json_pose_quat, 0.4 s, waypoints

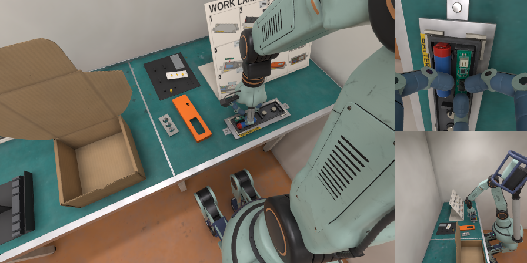R 287 -101 28, -17 -3 -98, 88 -45 -14, 16, tips 0 -18 132, 12 7 131, -14 8 131. Base. Head -25 63. Camera 63 183 547, 41 -19 -89, -42 -91 0
{"arm": {"position": [0.287, -0.101, 0.028], "rotation": [0.033, -0.847, -0.524, 0.082], "gripper": 0.016, "thumb": [0.000, -0.018, 0.132], "index": [0.012, 0.007, 0.131], "middle": [-0.014, 0.008, 0.131]}, "base": [0.000, 0.000, 0.000], "head": [-0.432, 1.100]}

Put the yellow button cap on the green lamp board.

{"arm": {"position": [0.289, -0.101, 0.034], "rotation": [0.032, -0.848, -0.523, 0.081], "gripper": 0.022, "index": [0.017, 0.010, 0.132], "middle": [-0.016, 0.009, 0.133]}}
